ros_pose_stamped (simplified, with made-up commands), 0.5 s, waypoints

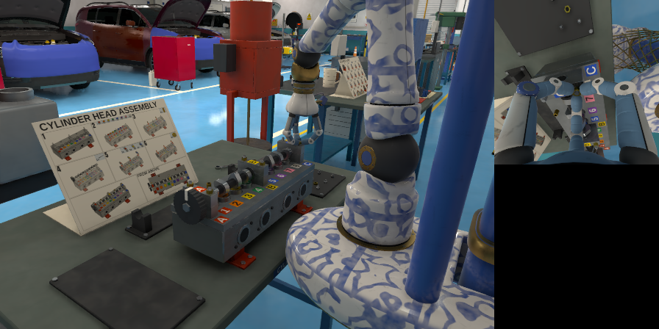R 350 -205 181, 0 0 -100, -70 72 0, 11, tips 0 -13 133, 12 7 133, -12 7 133. Base. Camera -86 712 507, 52 -77 -37, -82 -57 2
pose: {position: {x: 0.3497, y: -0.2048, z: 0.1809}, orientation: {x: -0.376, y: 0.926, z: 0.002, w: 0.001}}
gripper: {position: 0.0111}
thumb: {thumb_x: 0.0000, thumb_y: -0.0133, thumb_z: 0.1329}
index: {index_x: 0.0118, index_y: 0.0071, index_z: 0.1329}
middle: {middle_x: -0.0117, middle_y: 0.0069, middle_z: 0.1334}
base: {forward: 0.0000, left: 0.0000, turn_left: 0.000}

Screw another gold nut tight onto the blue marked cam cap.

pose: {position: {x: 0.3496, y: -0.2047, z: 0.1807}, orientation: {x: -0.182, y: 0.983, z: 0.002, w: 0.001}}
gripper: {position: 0.0000}
thumb: {thumb_x: 0.0000, thumb_y: -0.0064, thumb_z: 0.1276}
index: {index_x: 0.0028, index_y: 0.0011, index_z: 0.1248}
middle: {middle_x: -0.0017, middle_y: 0.0008, middle_z: 0.1252}
